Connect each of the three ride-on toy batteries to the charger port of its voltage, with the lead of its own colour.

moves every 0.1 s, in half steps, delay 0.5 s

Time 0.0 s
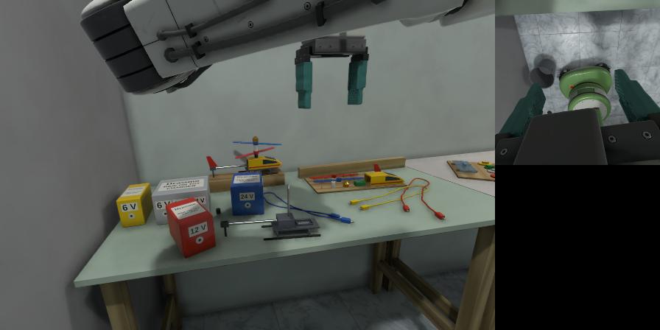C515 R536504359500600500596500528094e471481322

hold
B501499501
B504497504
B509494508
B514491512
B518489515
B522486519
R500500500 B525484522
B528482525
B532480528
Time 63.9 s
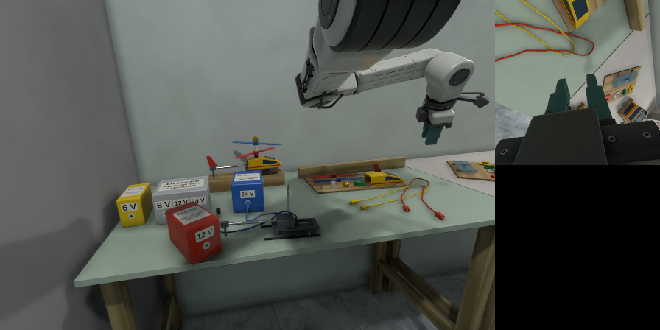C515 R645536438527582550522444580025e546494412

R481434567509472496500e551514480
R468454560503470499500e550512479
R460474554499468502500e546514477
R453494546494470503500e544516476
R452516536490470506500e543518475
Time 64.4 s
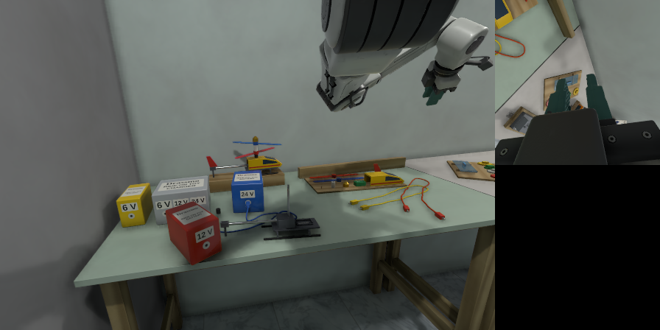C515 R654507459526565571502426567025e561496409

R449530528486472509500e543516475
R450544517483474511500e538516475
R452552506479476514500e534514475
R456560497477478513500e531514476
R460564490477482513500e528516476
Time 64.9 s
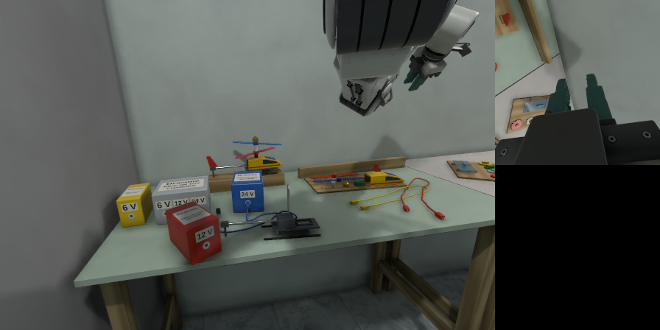C515 R646497474506565576484426565025e573499403

R463564485477484513500e526514477
R467562481477486513500e523512478
R473556479480490512500e518512483
R478550477482492513500e516510483
R483544477484492509500e515508485
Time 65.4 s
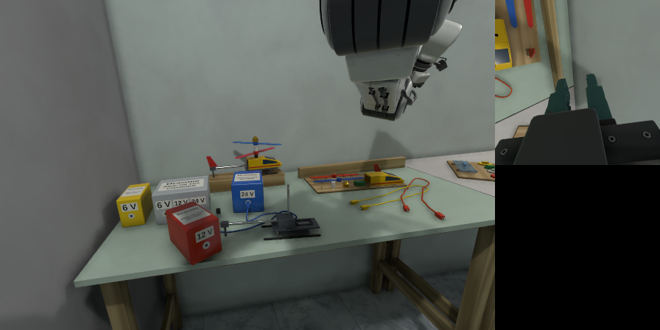C515 R633509478483576562476435572025e583503397

R486536479486494509500e513506489
R488528485490496506500e509506491
R492520489493498505500e506504494
R497510494e504502497
R499502497497500501500
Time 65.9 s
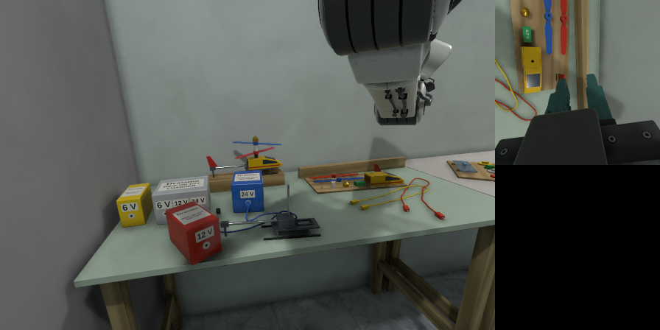C515 R625525473468584544474447581025e588507391

hold
hold
hold
hold
R504494502501500498500
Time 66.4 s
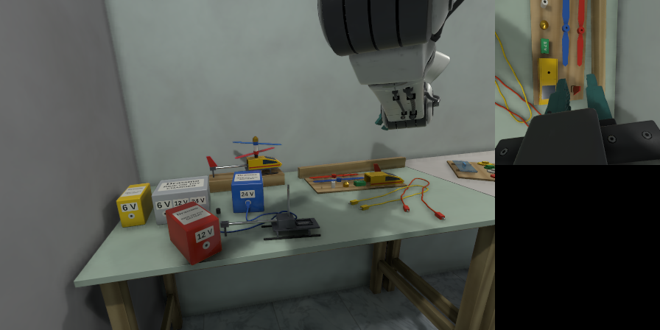C515 R622532470462585535474453584025e590509389

R504486505502502496500
R507478508504504493500e509496496
R507470513503504490500e514492491
R508462515504506488500e513490493
R506456519505506487500e510488494
R507452522508508484500e517488493
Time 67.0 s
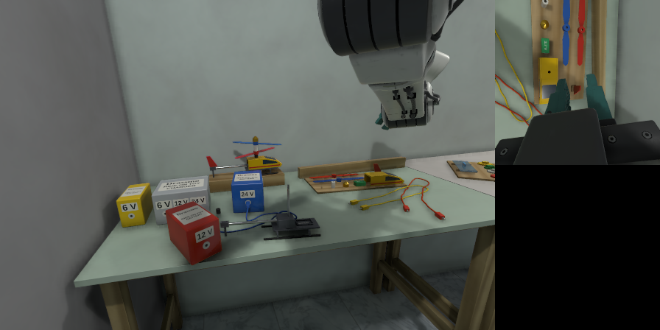C515 R623531470463586535474454585025e590508389

R503448524508508484500e519486490
R494448524507508483500e519484490
R489448526508506481500e522480489
R482450526508504481500e524478485
R472460524508504481500e526480484
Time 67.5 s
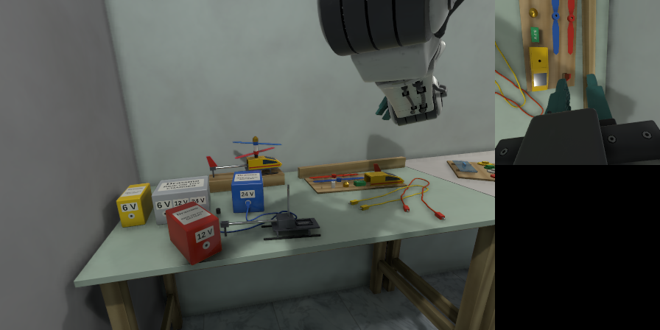C515 R624522474474588540473453584025e593506388

R463468523507502483500e525480482
R453482520506498485500e525480484
R446496517503496486500e525478482
R437514512500496487500e524480481
R435532504497494489500e524478481
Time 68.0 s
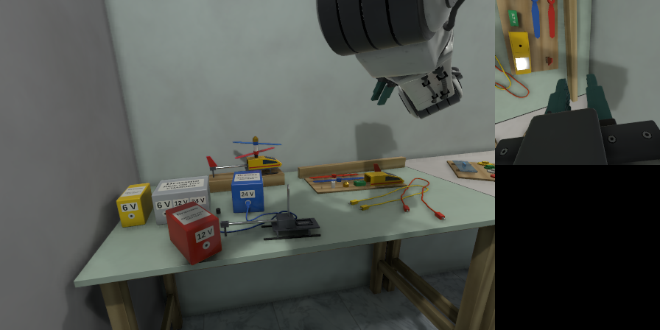C515 R622508481491588547470453583025e599501385

R435548495493492492500e521480482
R437564483490492493500e522480480
R440578473488492496500e524478476
R449590460485494499500e524476476
R457598448482496500500e521480477
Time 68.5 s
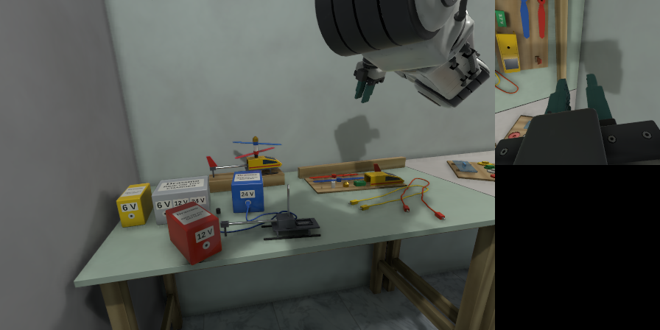C515 R607507485503587549462456581025e605495380

R464602436479498500500e520482474
R471604426478500502500e519480476
R479600419478502504500e517478480
R486594416476504503500e516482479
R492586412478506504500e515488476
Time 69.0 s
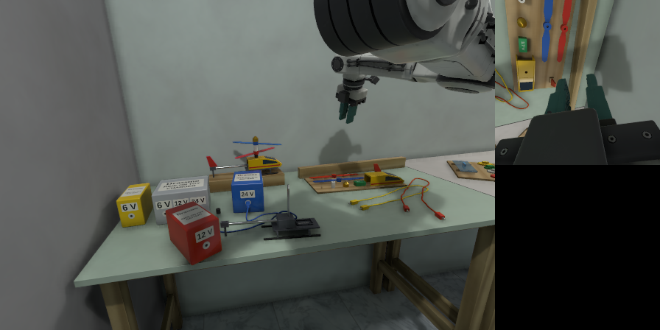C515 R592528479504592539455467583025e611489374

R496578414478506502500e513486480
R496570417480506503500e512486481
R498560422482506504500e510488485
R501546433485506503500e509492482
R502536445487506502500e507494488
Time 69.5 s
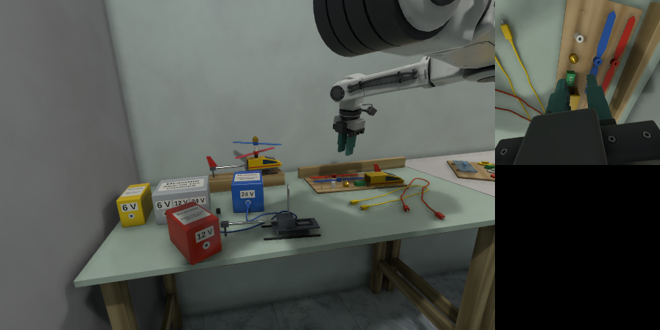C515 R586554458503598520457483589025e616485368

R502526458490504502500e505494491
R502516471493502501500e503496495
R500506487e502498496
R500502496e501500498
Re500500500
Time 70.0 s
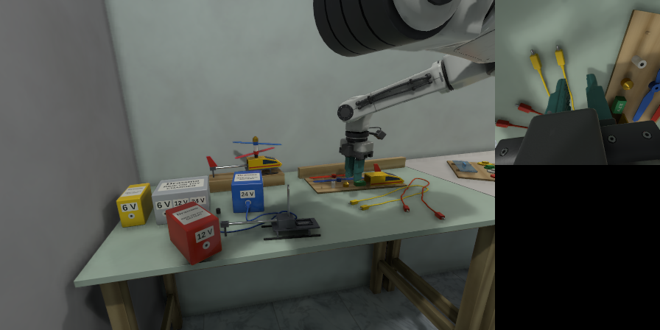C515 R585571438501600504463496593025e619482363

hold
hold
R500514500500502500500
R500528500
R500542500
R499548502
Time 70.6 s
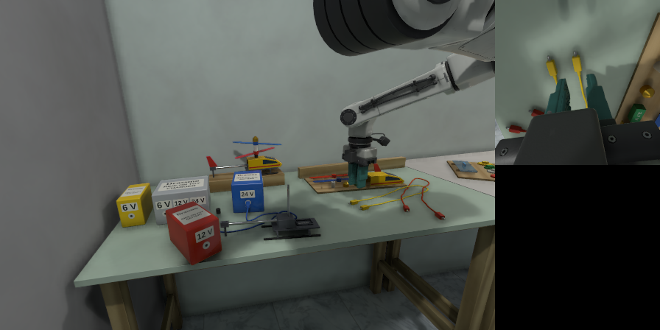C515 R586574433500600500464500593025e620481361

R500546500
R500536500500500500500
R500528500e494512506
R500524500
R500514500
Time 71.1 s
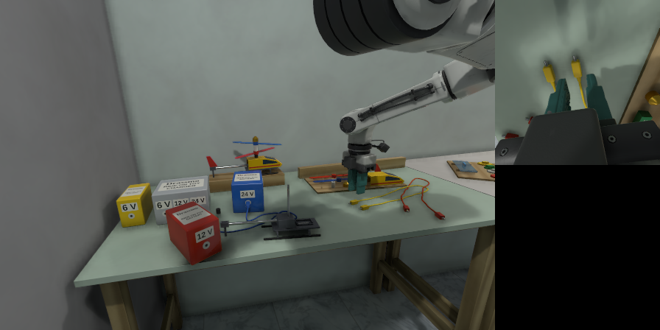C515 R586581433500600500465500594025e619485362

hold
hold
hold
R500498500500500500475
hold
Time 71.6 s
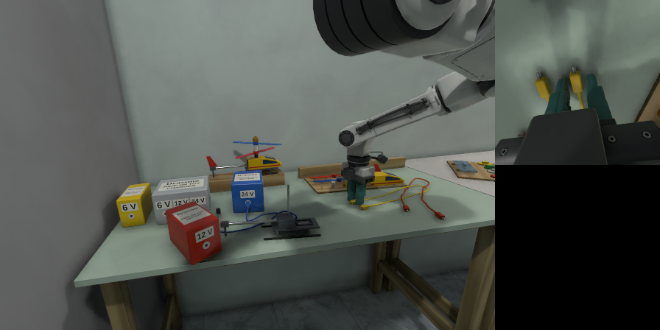C515 R586589433500600500465500594025e617490363

hold
hold
hold
hold
hold
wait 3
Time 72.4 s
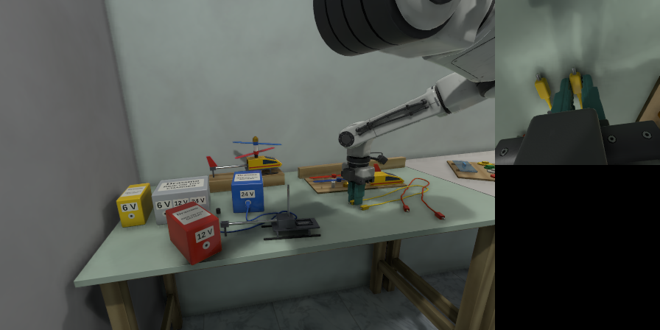C515 R585589433500600500465500594013e617491364

R500486500
R498470499
R496444503505500498500
R494420508511500497500
R493400510512500495500
R490392511514498496500e514432482
R492388511514498494500e511428483
R492388511514500494500e506432485
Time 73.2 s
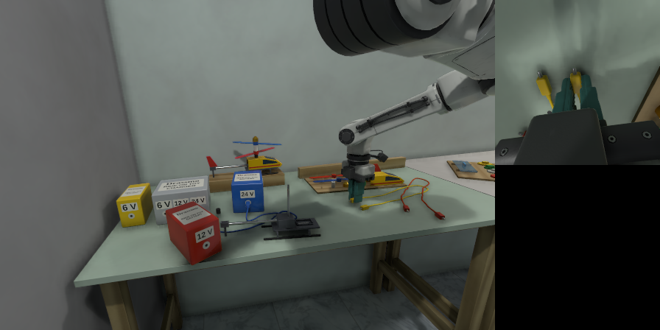C515 R585587433500600500465500594012e618489363

R489388512514500496500e504436484
R487388511514502496500e502436483
R481388510514506496500e496436491
R469396508511510497500e492442498
R452404504508520497500e483442516
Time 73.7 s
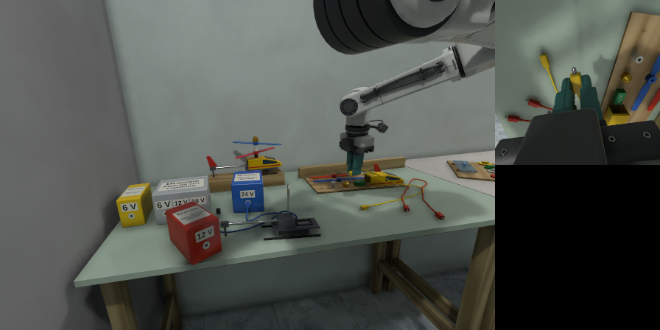C515 R583561435505599512464490593012e622474358

R434416501504528500500e473446533
R414438495501538503500e463456553
R400462492497546505500e452464570
R393486489493550510500e448478577
R390502485491552513500e446492578
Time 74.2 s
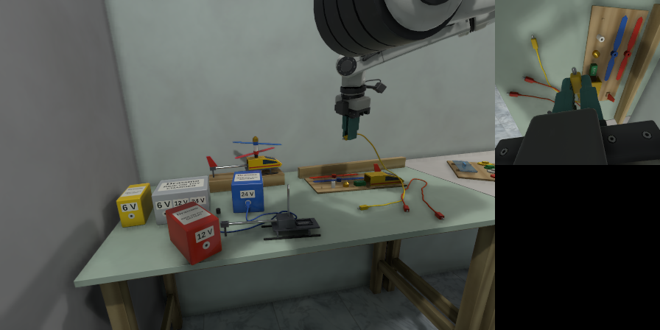C515 R579531438510597524467481592012e621457355

R389510484493554514500e445502575
R386514485494554515500e444508572
R386514485495554518500e445512566
R388514486497556519500e443516561
R387516488498556517500e443516556
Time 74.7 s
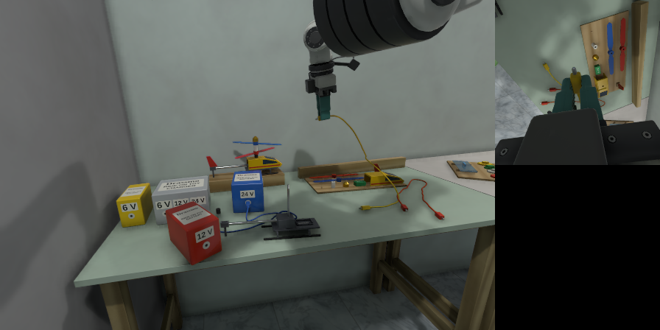C515 R556517437514597519503480598012e611446370

R387516488501554516500e440516554
R389518484501552514500e436520552
R389522482501548514500e434520549
R393530480502544513500e428520546
R395534476503540508500
